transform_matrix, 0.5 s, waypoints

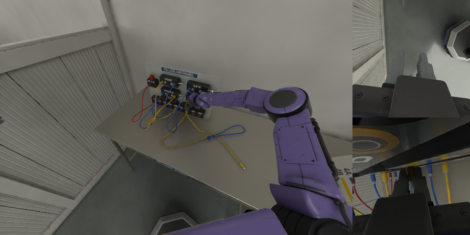R 750 -224 182, 77 19 -61, -41 -57 -71, 13. L 531 568 383, 20 -20 -96, -71 -71 0, 25. Base. Head -11 46. Camera 125 -13 692, 68 -14 -72, -19 -98 0
right matrix: 0.482 -0.413 0.773 0.750 -0.796 -0.575 0.190 -0.224 0.366 -0.707 -0.606 0.182; gripper: 0.013
left matrix: 0.678 -0.708 0.198 0.531 -0.681 -0.706 -0.196 0.568 0.278 -0.001 -0.960 0.383; gripper: 0.025
base: 0.000 0.000 0.000
head: -0.194 0.801

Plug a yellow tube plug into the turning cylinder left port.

right matrix: 0.469 -0.412 0.781 0.753 -0.800 -0.572 0.179 -0.224 0.373 -0.709 -0.598 0.182; gripper: 0.000
left matrix: 0.679 -0.708 0.194 0.535 -0.681 -0.706 -0.195 0.566 0.275 0.000 -0.961 0.382
base: 0.000 0.000 -0.001
head: -0.193 0.801
